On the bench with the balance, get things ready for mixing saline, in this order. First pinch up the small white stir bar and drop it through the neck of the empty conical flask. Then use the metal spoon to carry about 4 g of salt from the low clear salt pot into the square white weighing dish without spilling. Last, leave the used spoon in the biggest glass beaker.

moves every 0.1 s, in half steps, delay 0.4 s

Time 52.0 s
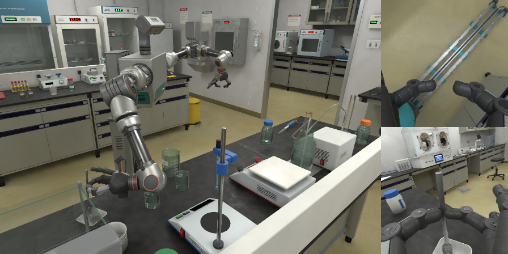C521 R412626433400505496497512599002t500488629i523578645m500507630r477579645e442551467 L559610724510588546598500479022t500521629i523402633m500481631r477397629e504546763

R525462561502524480500e510432524
R535476579502530474500e499436523
R541484590501534472500e482442521
R544486595501532472500
R552486592501526478500
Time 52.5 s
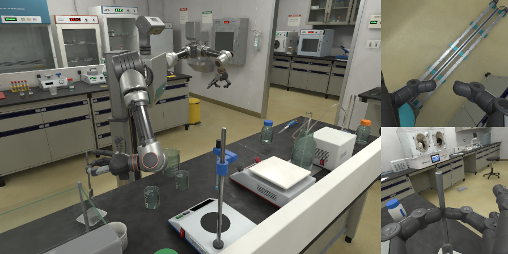C521 R415610440401513504505511599002t500488629i523578645m500507630r477579645e449529473 L559610724510588546598500479022t500521629i523402633m500481631r477397629e504546763

R563486588500518487500
R572488588501512491500
R575486587502510493500
R575486587502510493500
R574486587501510491500
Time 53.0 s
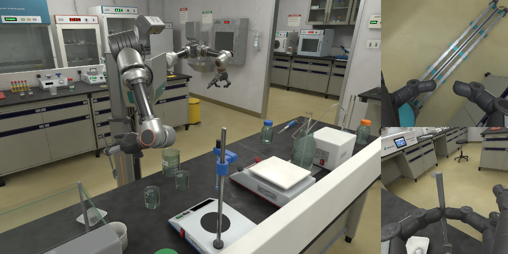C521 R427606465410534528532507595002t500488629i523578645m500507630r477579645e445516478 L559610724510588546598500479022t500521629i523402633m500481631r477397629e504546763

R572486588501510491500
R574488587500510494500
R575488586500510494500
R575488585502510493500
R566496577502508493500
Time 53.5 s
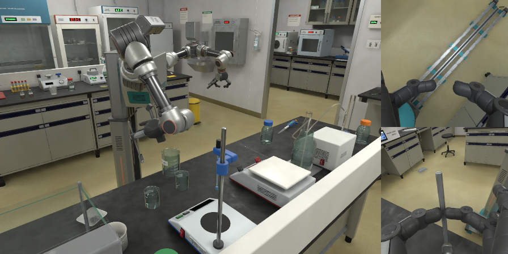C521 R447603488415541535539504592002t500488629i523578645m500507630r477579645e448512481 L559610724510588546598500479022t500521629i523402633m500481631r477397629e504546763

R553504564502506493500e522516497
R535514541501506496500
R517522520
R507518508
hold
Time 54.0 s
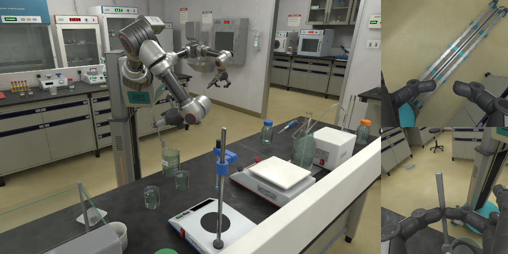C521 R466600510420545540546502589002t500488629i523578645m500507630r477579645e457513483 L559610724510588546598500479022t500521629i523402633m500481631r477397629e504546763

hold
hold
R504510499502500499500
R506524498503500501500
R511542496503500503500
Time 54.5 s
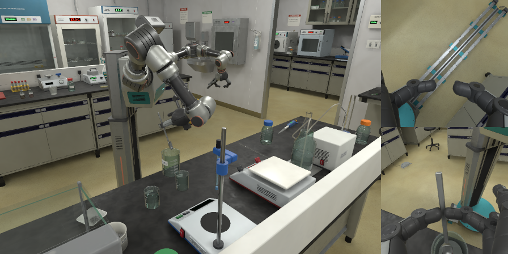C521 R470604515422546542548501588002t500488629i523578645m500507630r477579645e459515482 L559610724510588546598500479022t500521629i523402633m500481631r477397629e504546763

R513558496503500503500
R513566496
R511566496499502498500
R509564495499502496500
R507560496498500494500
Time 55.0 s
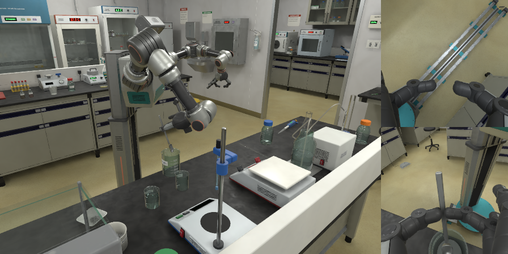C521 R471610514421544543548500588002t500488629i523578645m500507630r477579645e465522480 L559610724510588546598500479022t500521629i523402633m500481631r477397629e503546763

R506548498
R502532499
R502522499
R500518500
R500510500
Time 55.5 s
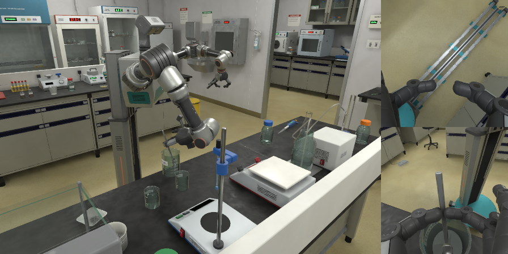C521 R474628513422545543548499588002t500488629i523578645m500507630r477579645e474533480 L559610724510588546598500479022t500521629i523402633m500481631r477397629e504546763

Rt500506497m500493496r500499500
R500500500t500502499m500497499r500499500
Rt500499500m500501500r500501500
Rt500498500r500501500
Rt500497500m500502500
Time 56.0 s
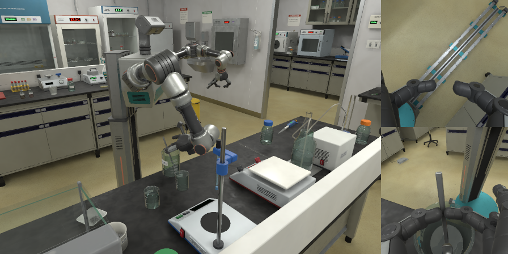C521 R474633513422545543548499588002t500488629i523578645m500507630r477578645e475536480 L559610724510588546598500479022t500521629i523402633m500481631r477397629e504546763

Rt500495500i500508496m500507500r500508496
Rt500490500i500514492m500512500r500514492
Rt500486501i500518488m500516500r500514492
Rt500490501i500513491r500513491
Ri500510493r500511492
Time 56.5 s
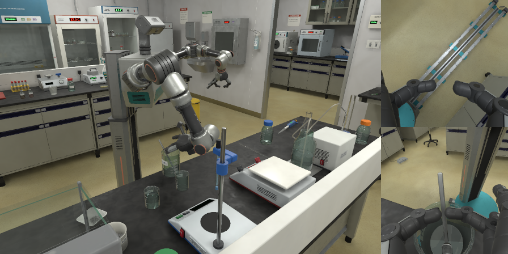C521 R474633513422546543548499588006t500486629i523578645m500509631r477579645e475536479 L559610724510588546598500479022t500521629i523402633m500481631r477397629e503546763

Ri500506496r500508493
Rt500499500i500504496
Rt500499499i500502498r500502498
Rt500500499i500502498r500504496
Rr500504496
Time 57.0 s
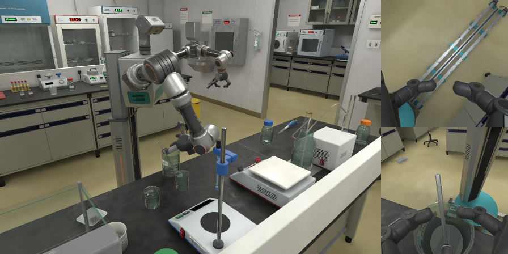C521 R474633513422546543548499588034t500474630i523599632m500525631r477599632e475536479 L559610724510588546598500479022t500521629i523402633m500481631r477397629e503546763

Rr500504496
hold
Rr500504496
hold
R502498499
R509492495
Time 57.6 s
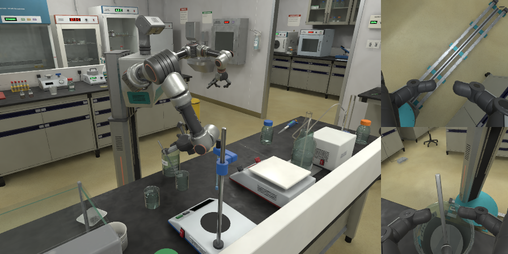C521 R474633513422546543548499588035t500473629i523601631m500526631r477599632e475536479 L559610724510588546598500479022t500521629i523402633m500481631r477397629e503546763

R518482492498500501500r500504496
R531464485
R541448478
R541432478r500504496
R532424483
R521420489
R511424494r500504496
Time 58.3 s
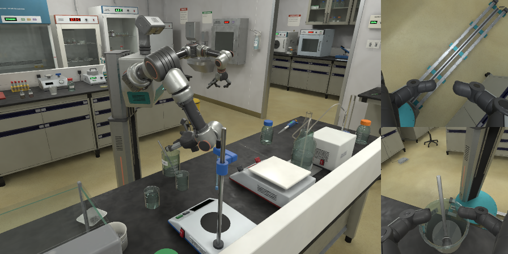C521 R481625510422546543548500588035t500473629i523601631m500526631r477599633e476531481 L559610724510588546598500479022t500521629i523402633m500481631r477397629e504546763

R503442497
R499464498
R500484500
Rr500504496
R500500500
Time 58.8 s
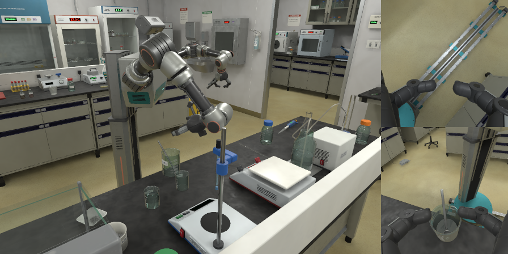C521 R486606507422546543548500588035t500473629i523601631m500526631r477598633e471521484 L559610724510588546598500479022t500521629i523402633m500481631r477397629e503546763

hold
R500500500
Rr500504496
hold
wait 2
Rr500504496
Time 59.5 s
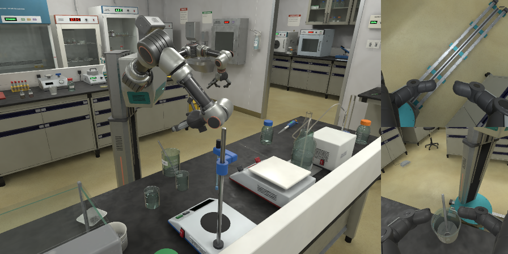C521 R486603507422546543548500588035t500473629i523601631m500526631r477597634e470520484 L559610724510588546598500479022t500521629i523402633m500481631r477397629e503546763

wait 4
Rr500504497
hold
hold
Rr500504496
hold
Rr500504497
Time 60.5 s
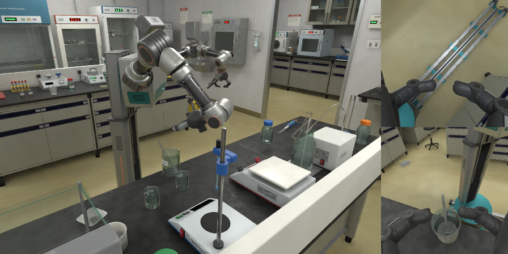C521 R486603507422546543548500588035t500473629i523601631m500526631r477598633e470520484 L559610724510588546598500479022t500521629i523402633m500481631r477397629e503546763

Rr500503498
Rr500503497
hold
Rr500502498
done
